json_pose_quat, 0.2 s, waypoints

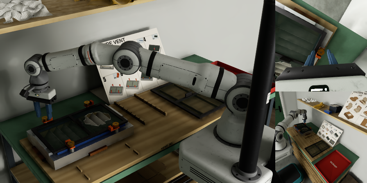R 693 417 111, 1 0 -100, 88 48 1, 40. Camera -490 947 886, 66 -58 -48, -66 -75 -1
{"arm": {"position": [0.693, 0.417, 0.111], "rotation": [0.003, 0.512, 0.859, 0.002], "gripper": 0.040}}

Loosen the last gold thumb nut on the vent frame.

{"arm": {"position": [0.679, 0.416, 0.121], "rotation": [0.003, 0.657, 0.754, 0.001]}}
